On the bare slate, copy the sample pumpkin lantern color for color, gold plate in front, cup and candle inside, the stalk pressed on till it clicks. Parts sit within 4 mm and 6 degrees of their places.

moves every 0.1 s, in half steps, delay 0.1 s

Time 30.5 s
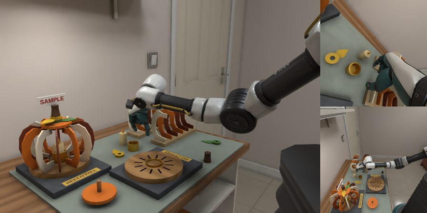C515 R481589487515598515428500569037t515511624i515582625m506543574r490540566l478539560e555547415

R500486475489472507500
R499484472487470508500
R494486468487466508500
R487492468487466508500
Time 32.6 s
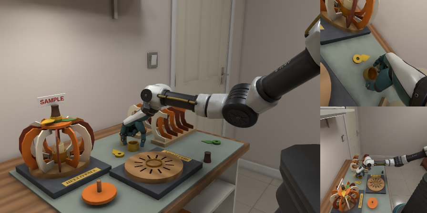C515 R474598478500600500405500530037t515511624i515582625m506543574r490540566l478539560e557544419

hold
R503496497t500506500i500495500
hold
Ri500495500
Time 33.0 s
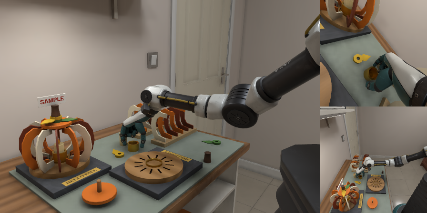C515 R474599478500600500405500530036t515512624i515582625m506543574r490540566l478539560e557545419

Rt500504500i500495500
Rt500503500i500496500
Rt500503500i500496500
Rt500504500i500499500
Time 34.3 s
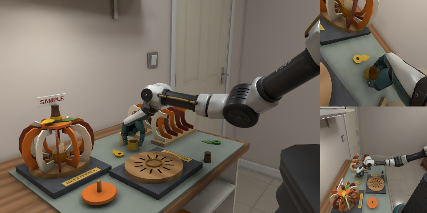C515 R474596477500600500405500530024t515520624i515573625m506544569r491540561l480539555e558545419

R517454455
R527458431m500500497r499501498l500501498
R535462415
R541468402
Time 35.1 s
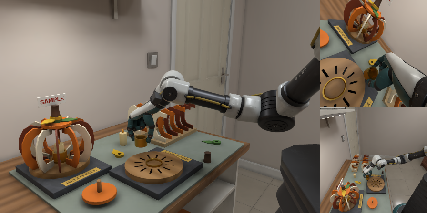C515 R485583452500600501405500530024t515520624i515573625m506544563r490541557l478541552e584549422

R544508426
R534512442
R528514455
R519510468
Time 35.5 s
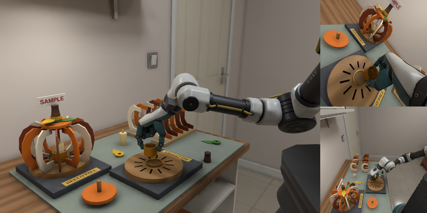C515 R493585437500600500405500530024t515520624i515573625m506545563r490542556l478542551e596550421

R511506479
R504500489
hold
hold
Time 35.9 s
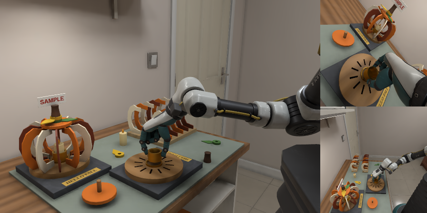C515 R496586432500600500405500530024t515520624i515573625m506545563r490542556l478542551e599551419

hold
hold
R499498497
R496500499
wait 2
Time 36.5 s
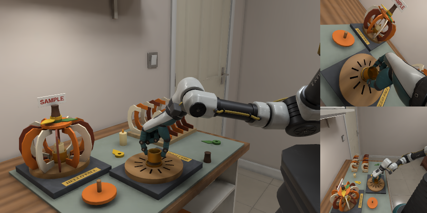C515 R496587432500600500405500530024t515520624i515573625m506545563r490542556l478542551e598552419

hold
R499500496
R498502493
R498504493
R499504496
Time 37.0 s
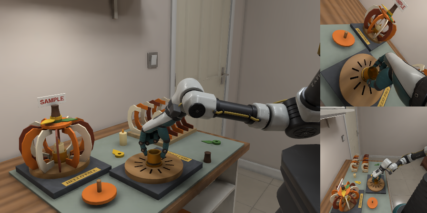C515 R496587432500600500405500530024t515520624i515573625m506545563r490542556l478542551e598553418

R499504497
R499506497
R499506497
R501506498
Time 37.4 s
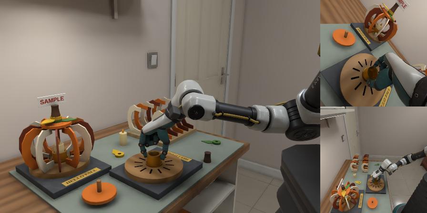C515 R496589432500600500405500530024t515520624i515573625m506545563r490542556l478542551e598554417

hold
hold
hold
R499500497t501505499i501494499
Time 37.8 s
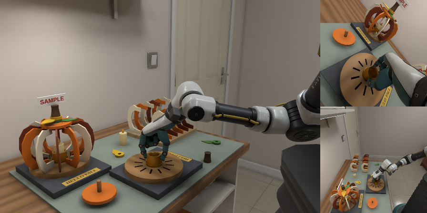C515 R496589432500600500405500530024t514520624i515574625m506545563r490542556l478542551e598554416

Rt500499500i500499500
Rt500498500i500502500
Rt500496500i500504500
Rt500492500i500508500m500499503r500499502l500499501
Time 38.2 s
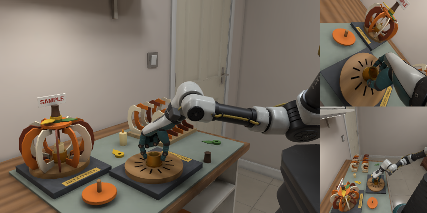C515 R496590432500600500405500530027t514518624i515575625m506545563r490542556l478542551e598555416

Rt501492500i500508500m500499506r500497503l501497503
Rt501495500i500505500r500499506l500499504
Rm500500506r500499504l500499503
Rm500500506r500500503l500501504
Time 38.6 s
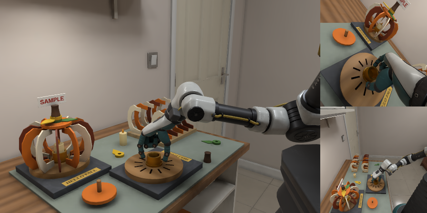C515 R496590432500600500405500530038t515511624i515583625m506544568r490540560l478540554e598555416

Rr500500502l501499504
R499492497m500500503r500500502l501499504
R499486497r500500502
R499472497t500505500i500495500r500500503
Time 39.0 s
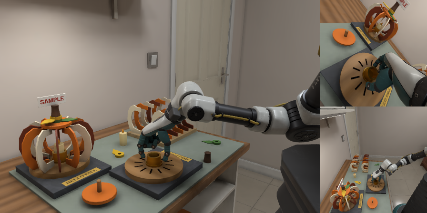C515 R496589432500600500405500530038t515511624i515583625m506543574r490540563l479539559e598554416

R501458498
R497450503497502501500t500505500i500495500
R489454513497510501500t500504500i500496500
R481468525495518503500t500502500
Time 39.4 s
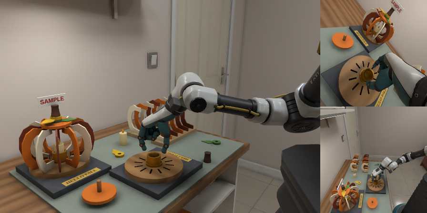C515 R495582432500600499405500531030t515515624i515578625m506543574r490540566l479539559e598550421

R473486535492524504500t500507499i500492499m500500498r500501498l500500498
R470498547490530505500t500501500i500498500m500500501r499500500l500500501
R464502556489536507500t500505499i500494499m500500499r500500499l500500499
R464502562489540507500t500498501i500503501m500500501r500500501l500500501
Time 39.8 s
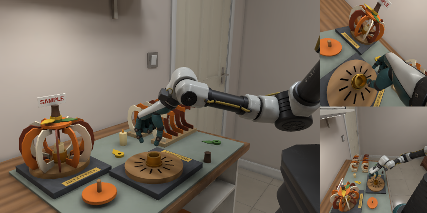C515 R490580440497600494411500547023t515520624i515573625m506543574r490540565l479539559e593549422

R464502564489542507500i500503500
R464502564490542509500
R464500562492542510500t500499500
R466498563492540510500
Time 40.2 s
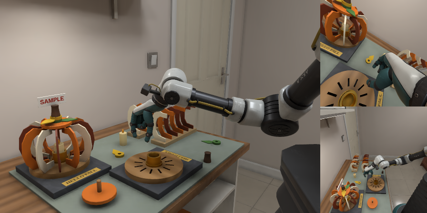C515 R483581453489599488428500569026t515518625i515575625m506543574r490540566l478539559e583552420

R466496563492540510500
R468496563494542513500
R469498561496542513500
R469496561496542513500
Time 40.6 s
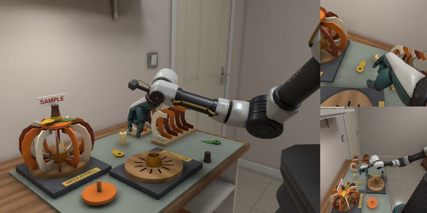C515 R476581465478597487449500586027t515518624i515576625m506543574r490540566l478539559e573552417

R469494561496542513500
R469494561497542514500
R470498557497540514500
R472500552497538514500
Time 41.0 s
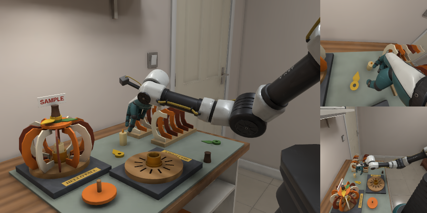C515 R470580478467594491474500597027t515518624i515576625m506543574r490540566l478539559e561550415

R476502547498536512500
R481504538501530511500
R485506527501524509500
R490504518502518507500
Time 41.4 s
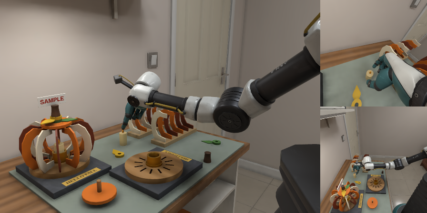C515 R464582487459591498496501600027t515518624i515576625m506543574r490540566l478539559e550546413

R494500511501512504500
hold
R500496500
hold
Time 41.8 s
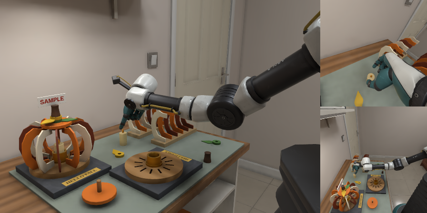C515 R463583490456590501503501600027t515518624i515576625m506543574r490540566l478539559e546544412

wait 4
R506494496
hold
hold
hold
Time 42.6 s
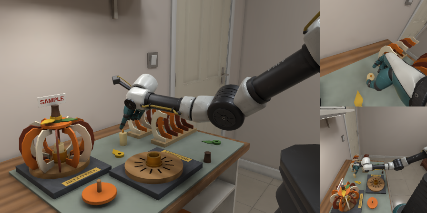C515 R463583490456590501503500600027t515518624i515576625m506543574r490540566l478539559e546544412

R503504499502502501500
R504514499
R505528497
R503534497
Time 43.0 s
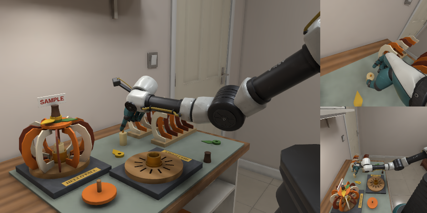C515 R464585490456590502504500600027t515518624i515576625m506543574r490540566l478539559e546544411

R503536497
R501530498
R503520497
R501512496
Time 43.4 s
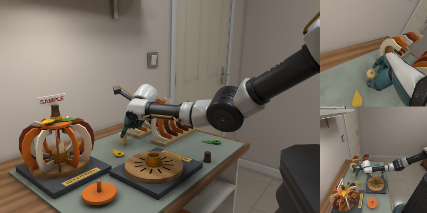C515 R464592490456590502504500600027t515518624i515576625m506543574r490540566l478539559e545545410

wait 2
R503496497
Rt500505500i500496500
hold
Rt500505500i500496500
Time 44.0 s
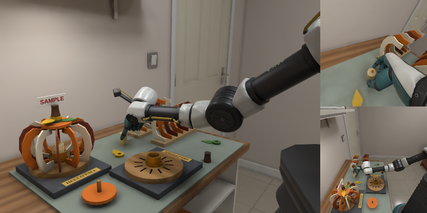C515 R464594490456590502504500600026t515519624i515575625m506543574r490540566l478539559e545544410

Rt500504500i500496500
Rt500504500i500496500
Rt500504500i500496500
Rt500504500i500496500
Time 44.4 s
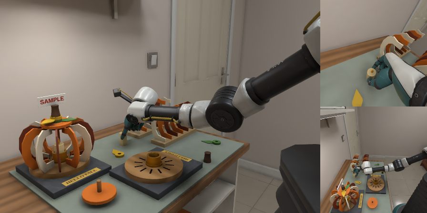C515 R464594490456590502504500600017t515524624i515570625m506543574r490540566l478539559e545545410

Rt500504500i500496500
Rt500502499i500498499
Rt500506499i500495499m500500497r500500498l501500498
R503492497t500506498r500500497
R503484497t501507499i501494499m500500497l501500497
R504472495i501493499m500500497r500500497
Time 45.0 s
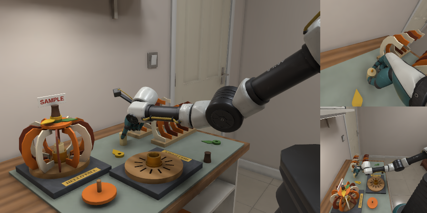C515 R464594490456590502504500600014t515527624i515568625m506543572r490540564l479539558e545545410

R503458492499502502500m500500497r500500497l500500498
R507452479499504502500m500500497l500500498
R515452456500508500500t500507498m500500497r500500497l500500498
R527460431501510498500m500500497l500501498
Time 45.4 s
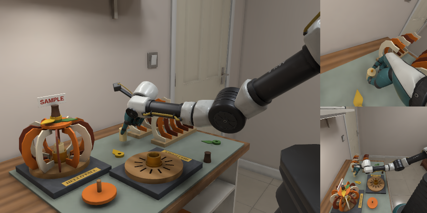C515 R464587489456590502505500600014t515527625i515568626m506544568r490540561l479539555e547546410

R536466413500512500500i501493498r500501498
R544470401500512500500
R549472392500512500500m500501499r499501499l500501499
R554470389500514500500
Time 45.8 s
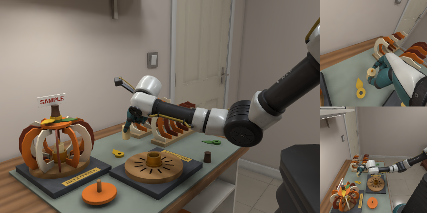C515 R470581474456590506513499599013t515527624i515568625m506544565r490541559l479540553e558555407

R558472391498514499500
R561472394498512499500r500501499
R565474395498512499500
R562478403500512500500
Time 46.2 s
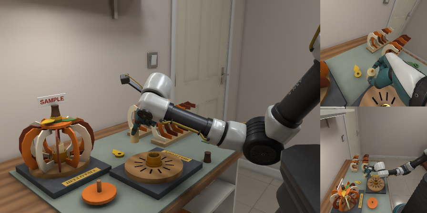C515 R481576454457590510521499598014t515527624i515568625m506544565r490541558l478541553e567564398

R558488416500510500500
R551498431498508499500
R541506446498506499500
R530508460
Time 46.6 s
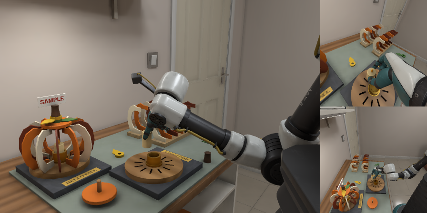C515 R492573438457589513528500596014t515527624i515568625m506544565r490542558l478541553e573570387

R520508473
R510504482
R503500491501502498500
hold
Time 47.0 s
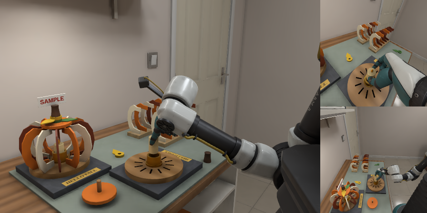C515 R496575432458590513530500596014t515527624i515568625m506544565r490542558l478541553e576572381

hold
hold
hold
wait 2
R498498499
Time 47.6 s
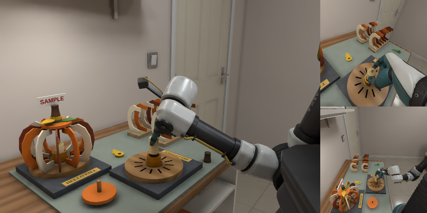C515 R496575432458590514531500595014t515527624i515568625m506544565r490542558l478541553e575572380

hold
hold
hold
R501500496
R501504496
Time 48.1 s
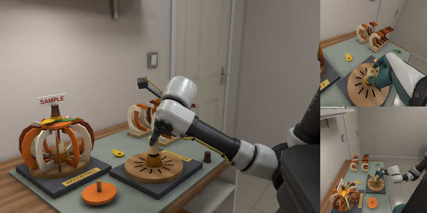C515 R496575432458590514531500595014t515527624i515568625m506544565r490542558l478541553e575572380

hold
R499504497
R499506497
R501510498
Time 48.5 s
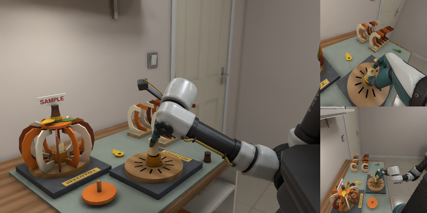C515 R496577432458590514531500595014t515527624i515568625m506544565r490542558l478541553e576572380

R501514498t502507499
R501518498
R499520497
R501518496
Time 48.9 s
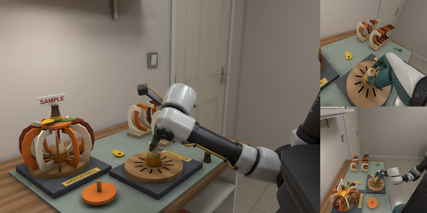C515 R496580432458590514530500595014t516527624i516567625m506544565r490542558l478541553e577573379

R501514498
R501510498
hold
hold
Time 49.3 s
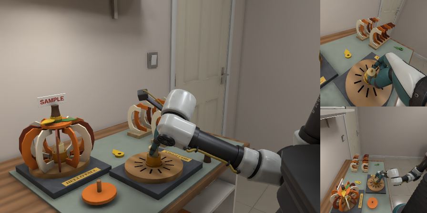C515 R496584432458590514531500595014t516527625i515567625m506544565r490542558l478541553e579573378

hold
Rt500505499i500495499
Rt500502500i500498500
Rt500499500i500501500
Rt500497500i500503500
Rt500495500i500505500
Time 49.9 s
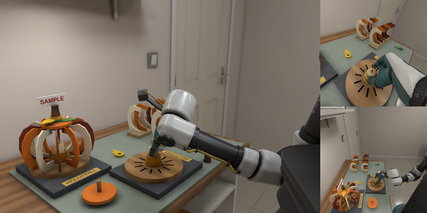C515 R496584432458590514531500595015t516526625i515568625m506544565r490542558l478541553e579573378

Rt500491500i500508500m500499504r500498503l500499502
Rt500493500i500505500m500500506r500497504l501498503
Rt500496500m500500506r500499506l501497503
Rm500500505l501499504
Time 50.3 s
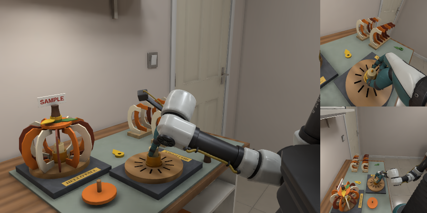C515 R496584432458590514531500595026t515519625i515576625m506544568r490540560l478540554e579573378

Rm500499504r500501503
Rr500500502l500501503
R501492498r500500502
R501484498
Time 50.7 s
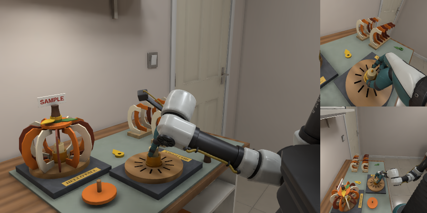C515 R496584432458590514531500595027t515518625i515576625m506543574r490540564l479539558e579573378

R499468497l500500501
R499456497t500507500i500494500
R500444500t500513500i500488500
R498440506t499513500i500488500
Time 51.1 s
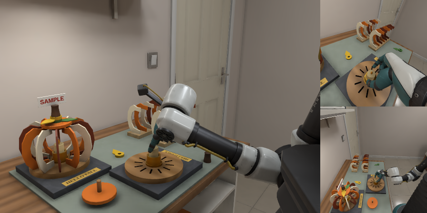C515 R496579432458590514530500595025t515519625i515575625m506543574r490540566l479539560e577573379

R494450525501504498500t500503499i500497499
R487468546500510494500t500507498i501493498m500500498r500500498l500500498
R483482570501514490500t500501499i500498499m500501500r500499500l501500500
R480488586499516489500t500506499i500494499m500500499r500500499l500500499
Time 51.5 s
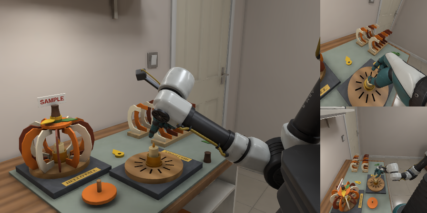C515 R495570436460590515533499594010t515529624i515564625m507543574r490540566l478539559e571570386

R481488599500520487500t500505499i500495499m500500497r500500497l501500497
R483486606500522487500r500500497l501500497
R489482608498522487500i500498500m500500497r500500497
R496476613496524486500t500497501i499505501m500500504r500500503l500500503
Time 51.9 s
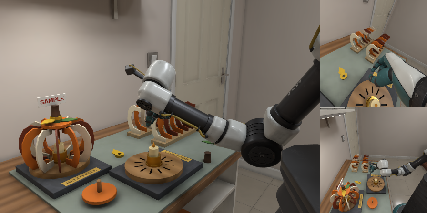C515 R492568455470593519544496590000t515536623i516558623m507543571r490540563l479539557e563562399

R506470608496524486500t500501500i500501500m500500502r500501502l500500502
R513466606496526486500t500497501i500503501m499500504r500500503l500500503
R518470592496524488500t500503500i500497500m500500499r500500499l500500499
R519476580495522490500i500497500m500500497r500500497l500500497
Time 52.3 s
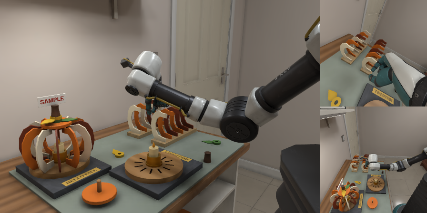C515 R493564477482596520558494582001t515535623i516560624m507543573r490540565l479539558e553550410

R519486561494516492500t500504499i500496499l501500497
R518490548496512492500t500495501i500503501m500500502r500500502l500500502
R513494532497508495500m500500502r500500502l500500502
R510496520499506497500
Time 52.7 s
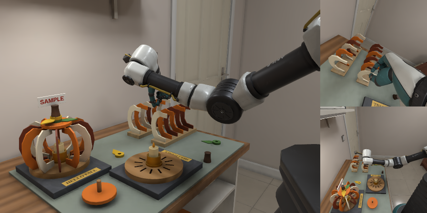C515 R496562491490598517567494574000t515537623i516557624m507543571r490540563l479539556e546540415

Rm500501502r500500502l500500501
hold
hold
hold
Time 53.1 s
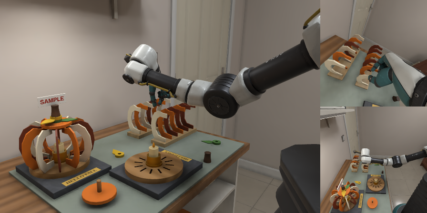C515 R497562493492598516569494573006t515532624i516561625m507544574r490540566l479539559e544537416

hold
hold
R503494497
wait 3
R503504497502502501500
R505514497
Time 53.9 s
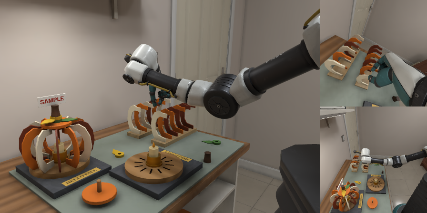C515 R498562493492598517569494573006t515532624i516561625m507544574r490540566l479539559e544537416

R505528497
R503534497
R501534496
R501528496
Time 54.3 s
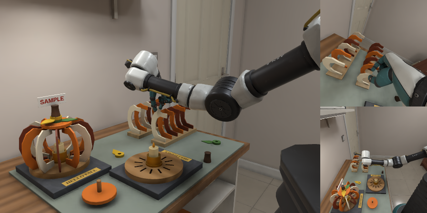C515 R498568493492598517569493572006t515532624i516561625m507544574r490540566l479539559e545539416

R503518499
R503512499
hold
R501498496
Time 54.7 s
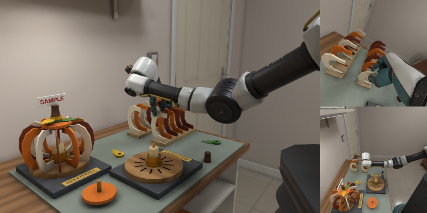C515 R498572494492598517569493572006t515532624i516561625m507544574r490540566l479539559e545540415

hold
Rt500505500i500496500
hold
Rt500505500i500496500
Rt499504500i500496500
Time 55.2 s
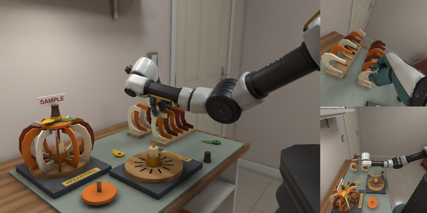C515 R498572494492598517569493572000t515536624i516558625m507544574r490540566l479539559e545540415

Rt499504500i500496500
Rt500504500i501496500
Rt500501500i500499500
Rt501505498i501495498m500500498r500500498l500500499
Rt501506497i501493497m500500497r500500497l501500497
